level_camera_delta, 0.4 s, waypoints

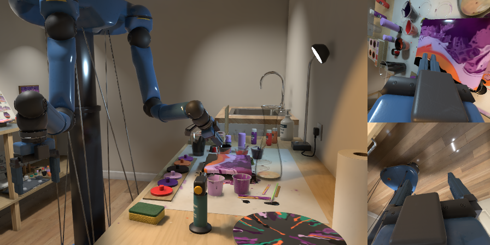R -413 294 791, 0 100 0, -58 0 -81, 94. L 157 290 1289, 51 71 48, -8 59 -80, 9. Base. Camera 426, 0 15 99, 100 1 0

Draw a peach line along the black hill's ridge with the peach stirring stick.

R500500500 L497500495498504500491 B500500500
